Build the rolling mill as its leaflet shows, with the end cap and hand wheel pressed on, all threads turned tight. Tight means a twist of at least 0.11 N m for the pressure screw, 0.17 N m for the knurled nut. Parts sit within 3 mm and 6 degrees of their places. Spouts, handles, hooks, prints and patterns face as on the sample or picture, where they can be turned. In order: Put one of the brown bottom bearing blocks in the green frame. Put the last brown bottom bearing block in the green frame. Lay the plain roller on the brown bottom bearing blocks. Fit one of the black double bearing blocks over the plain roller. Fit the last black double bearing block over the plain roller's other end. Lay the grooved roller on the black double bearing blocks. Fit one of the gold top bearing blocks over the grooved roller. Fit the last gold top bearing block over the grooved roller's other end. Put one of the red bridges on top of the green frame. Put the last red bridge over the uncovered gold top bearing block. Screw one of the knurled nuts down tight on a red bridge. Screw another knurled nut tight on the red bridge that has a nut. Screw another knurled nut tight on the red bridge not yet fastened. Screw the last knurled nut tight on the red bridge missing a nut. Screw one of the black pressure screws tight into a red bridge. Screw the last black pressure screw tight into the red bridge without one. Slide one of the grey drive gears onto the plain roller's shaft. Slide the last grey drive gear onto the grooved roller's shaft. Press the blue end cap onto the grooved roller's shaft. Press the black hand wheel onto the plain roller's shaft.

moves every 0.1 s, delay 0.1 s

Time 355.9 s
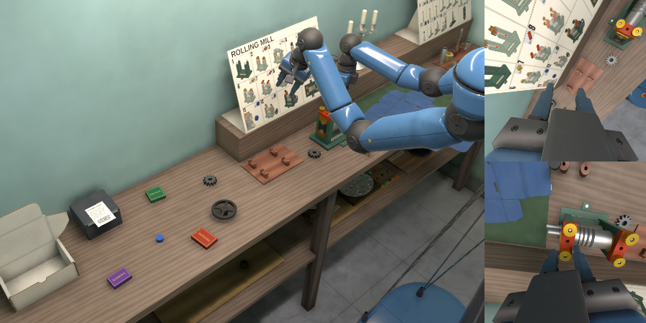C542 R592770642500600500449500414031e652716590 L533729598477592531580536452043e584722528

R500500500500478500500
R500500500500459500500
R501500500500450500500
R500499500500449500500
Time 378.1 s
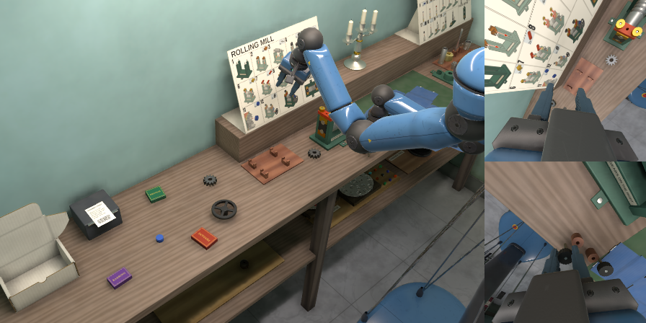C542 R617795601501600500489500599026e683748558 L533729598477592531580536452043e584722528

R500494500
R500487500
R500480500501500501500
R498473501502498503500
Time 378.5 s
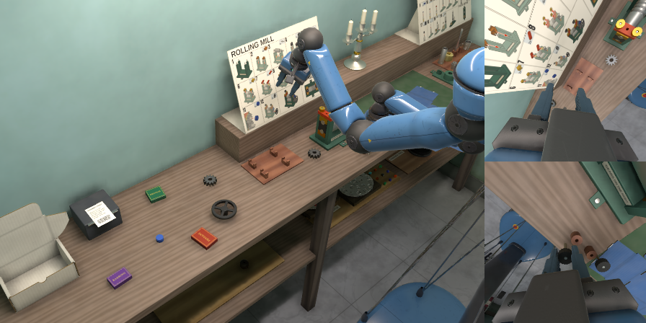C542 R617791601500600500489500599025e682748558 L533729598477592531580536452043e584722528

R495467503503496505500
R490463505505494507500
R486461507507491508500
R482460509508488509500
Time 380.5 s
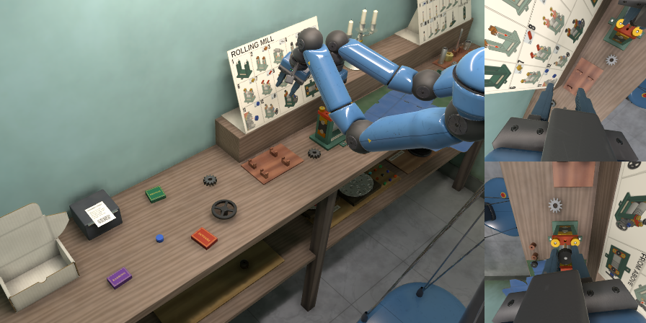C542 R575756621500600500424500565025e643713581 L533729598477592531580536452043e585722528

R501499500
hold
R501501500
R501503500
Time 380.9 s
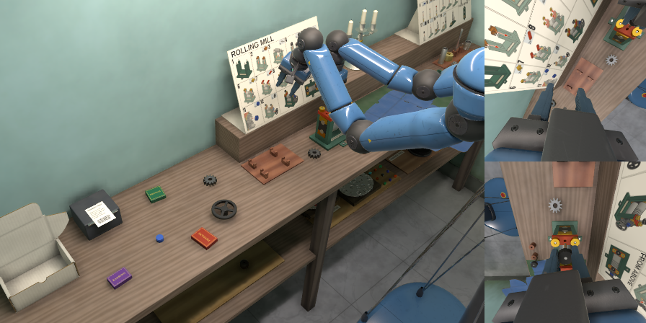C542 R575756621500600500424500565025e643712581 L533729598477592531580536452043e585722528

R501506500
R501510500
R500510500
R500508500
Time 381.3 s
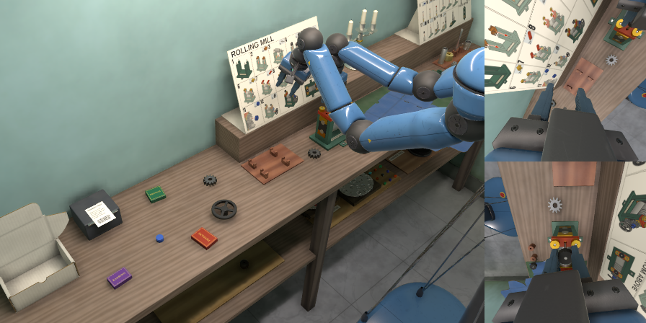C542 R576759621500600500424500565025e643713581 L533729598477592531580536452043e584722528

R500506499
R500506499
R500505500
R500504500
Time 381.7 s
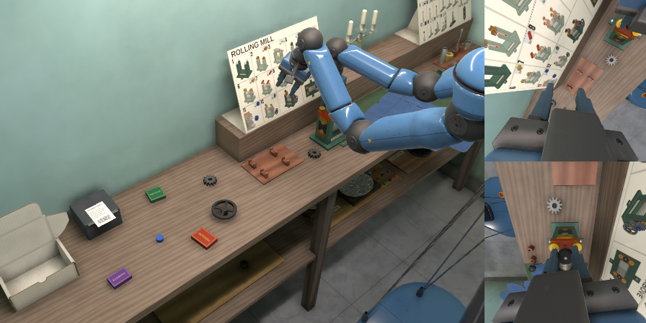C542 R576763621500600500424500565025e643714580 L533729598477592531580536452043e584722528

hold
R500501500
hold
hold
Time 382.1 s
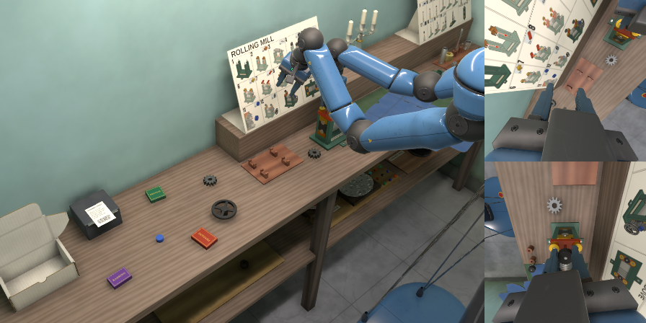C542 R576763621500600500424500565025e643714580 L533729598477592531580536452043e585722528

hold
R500501500501522500500
R500501500501544500500
R500501500500551500500
R500501500500552500500
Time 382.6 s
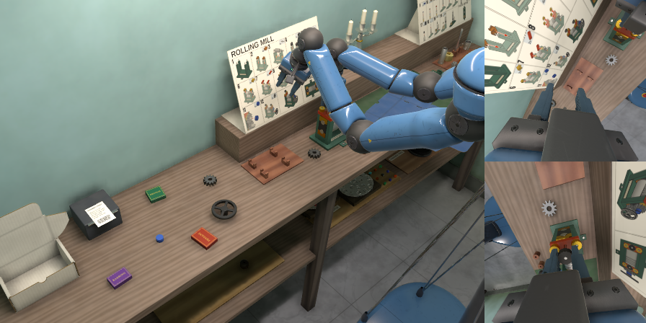C542 R576763621500600501449500586025e643714580 L533729598477592531580536452043e584722528

R500501500500553500500
R500501500500553500500
R500501500500552500500
R500501499500552500500
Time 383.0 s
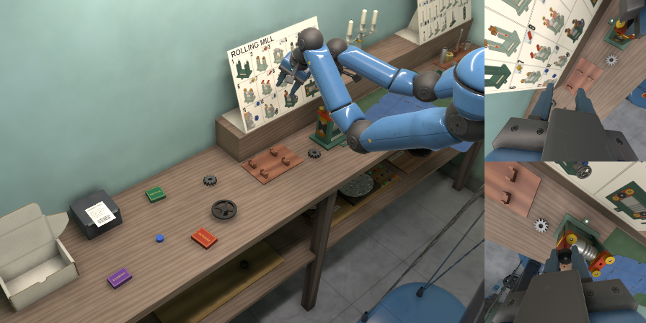C542 R576763621501600500526500597025e643714580 L533729598477592531580536452043e584722528

R500501499501552500500
R500501499501552500500
R500501499500552500500
R500501499500552500500
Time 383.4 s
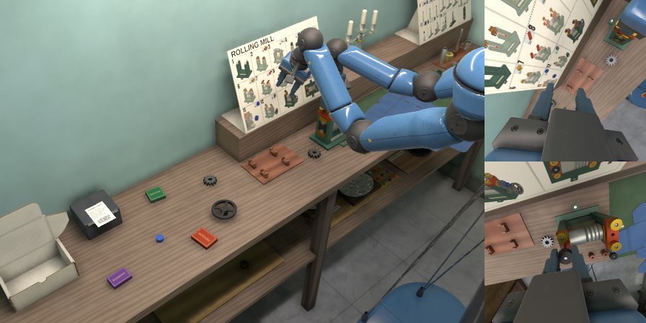C542 R576763622500600500587500550025e643714580 L533729598477592531580536452043e585722528

R500501499500552500500
R500501499500552500500
R500501499501553500500
R499501499501553500500
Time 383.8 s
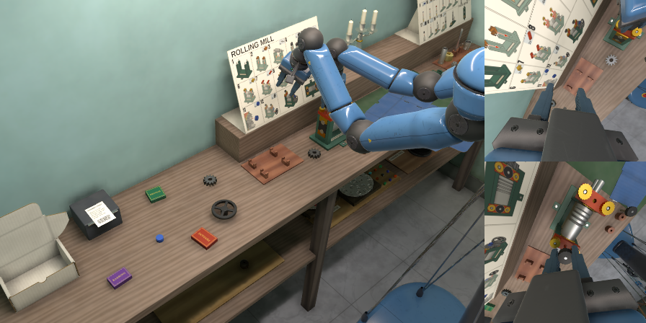C542 R576763622500600500596500473025e643714580 L534729598477592531580536452043e584722528

R499501499500552500500
R499501499500551500500
R499501499500552500500
R499501499500552501500
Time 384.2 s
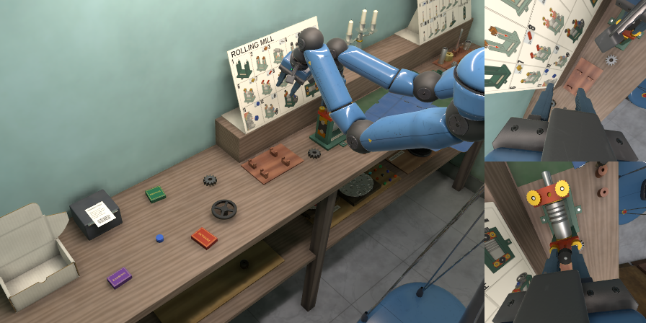C542 R576763622501600500548500412025e643714580 L534729598477592531580536452043e585722528

R499501499500552501500
R499501500500549500500
R499501500500530500500
R499501500500510500500
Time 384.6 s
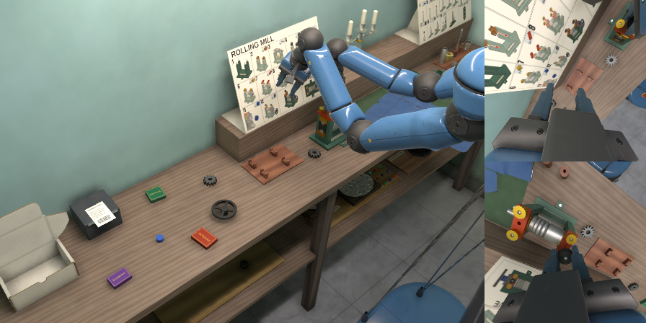C542 R576763621500600500473500404025e643714580 L534729598477592531580536452043e584722528

R499501500500502500500
hold
R499501500500500500512
hold
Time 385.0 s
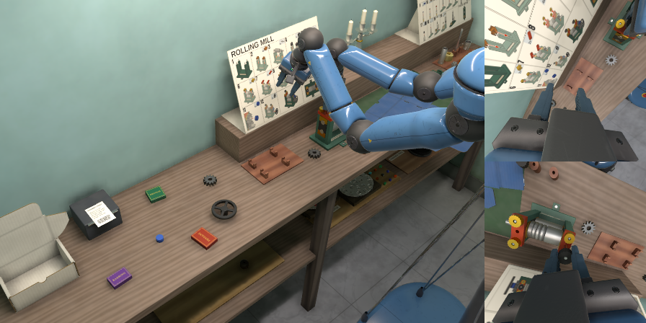C542 R576763621500600500464500407025e643714580 L534729598477592531580536452043e584722528

hold
hold
R500499500501496500500
R501499499500478500500
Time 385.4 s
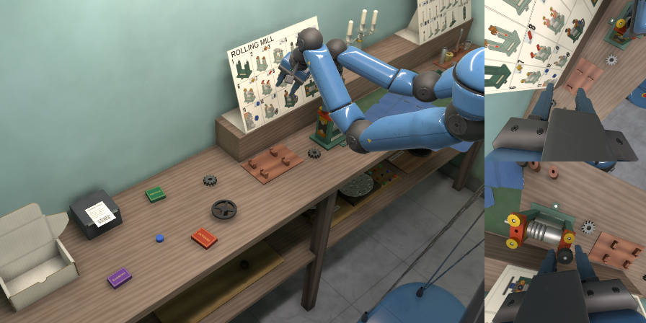C542 R575764622501600500465500406037e643714580 L533729598477592531580536452043e584722528

R501499499500459500500
R500499500500451500500
R500500500500449500500
R500499500500448500500
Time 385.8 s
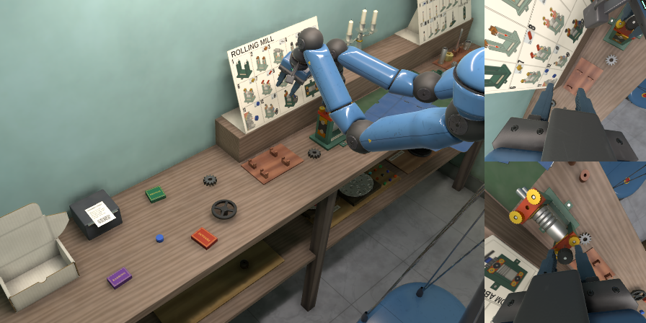C542 R576763621500600500526500403037e643714580 L533729598477592531580536452043e584722528

R500499500500449500500
R500499500500449500500
R501500500500449500500
R501500500499449500500
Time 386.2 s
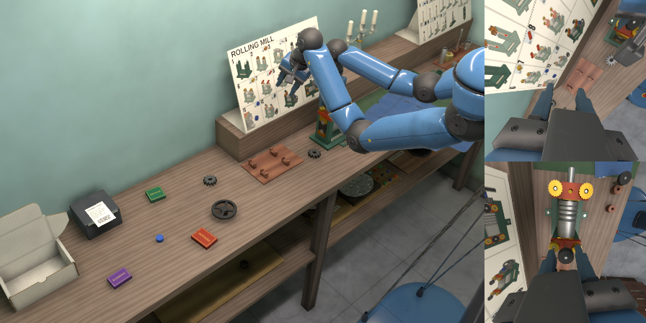C542 R576763621500600501587500450037e644714580 L533729598477592531580536452043e584722528

R500499500499449499500
R500499500500449500500
R500500499500449500500
R501500499500448500500
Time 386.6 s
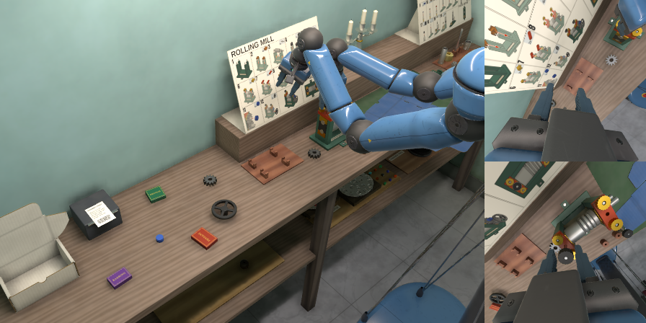C542 R576763621500600500597500526037e644714580 L533729598477592531580536452043e584722528

R500499500500448500500
R500500500500449500500
R500499500500449500500
R501499500500449500500
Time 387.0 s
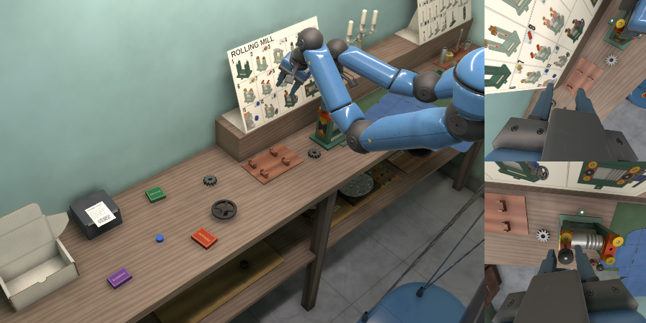C542 R576763621500600500549500587037e644714580 L533729598477592531580536452043e584722528

R501499500500449500500
R500500500500449500500
R500500500500449500500
R500499500500449500500
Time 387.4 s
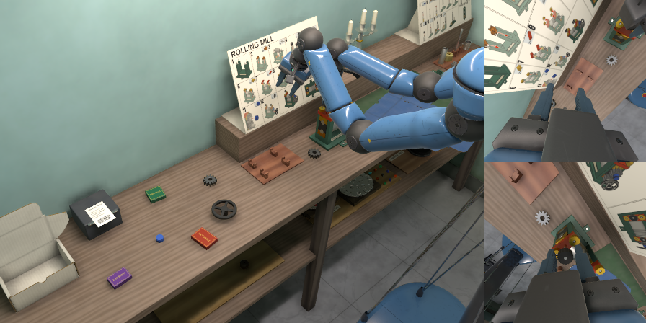C542 R576763622500600500473500596037e644714580 L533729598477592531580536452043e584722528

R500499499500449500500
R500500499500449500500
R501500500500448500500
R501499500500448500500
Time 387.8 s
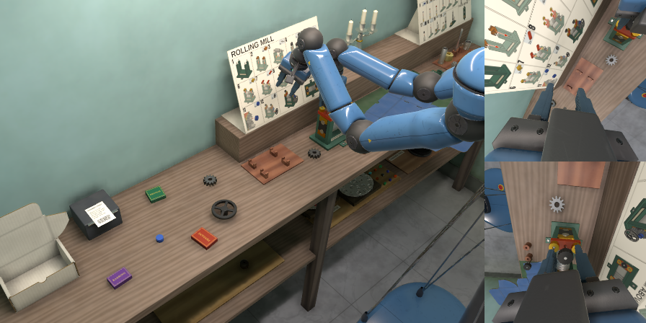C542 R576763621500600500413500549037e644714580 L533729598477592531580536452043e584722528

R500499500500449500500
R500500500500449500500
R500500500500449500500
R501500500500449500500
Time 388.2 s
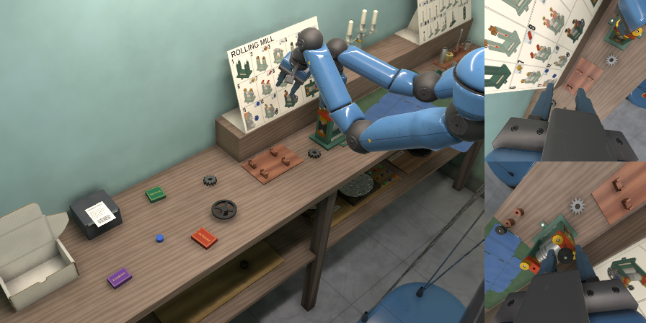C542 R576763622500600500404500472037e644714580 L533729598477592531580536452043e584722528

R500499500500452500500
R500499499500471500500
R500499499500490500500
hold
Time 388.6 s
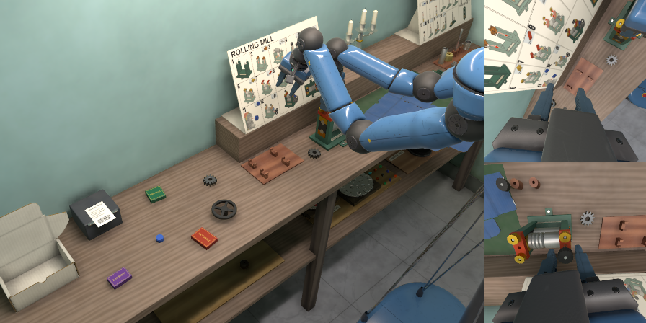C542 R576763621500600500433500426037e643714580 L533729598477592531580536452043e584722528

hold
R500500500500501500463
hold
hold
hold
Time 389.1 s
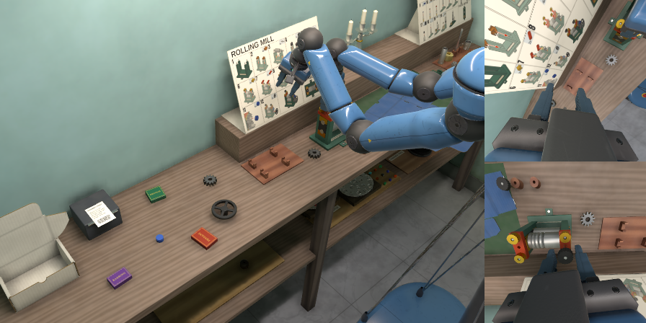C542 R576763621501600500433500426037e643714580 L533729598477592531580536452043e584722528

hold
hold
R501499500500503500500
R501499500500522500500
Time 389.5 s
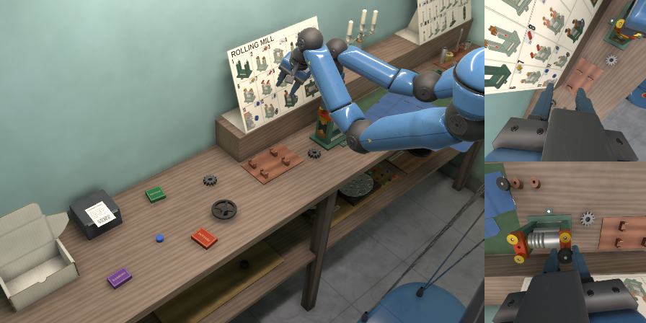C542 R576763622501600500433500426026e643714580 L533729598477592531580536452043e584722528

R501499500501542500500
R501499500501549500500
R500499500500551500500
R500499500500551500500
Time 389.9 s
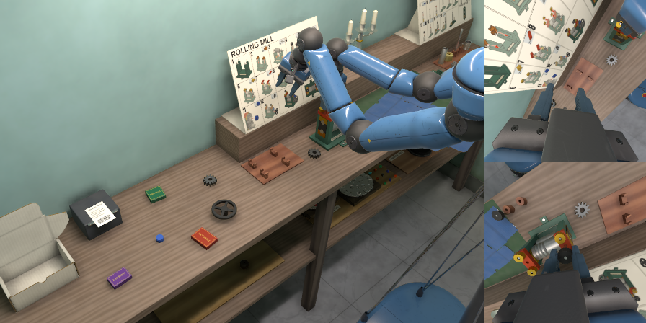C542 R576763622500600500405500469026e644714580 L533729598477592531580536452043e584722528

R500499500501551500500
R500499500501551500500
R500499500500552500500
R500499500500552500500
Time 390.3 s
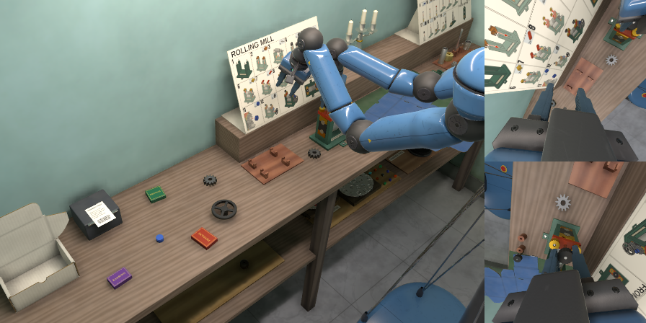C542 R576763622500600500411500545026e644714580 L533729598477592531580536452043e584722528

R500499500501551500500
R500499500501551500500
R500499500500552500500
R500499500501552500500
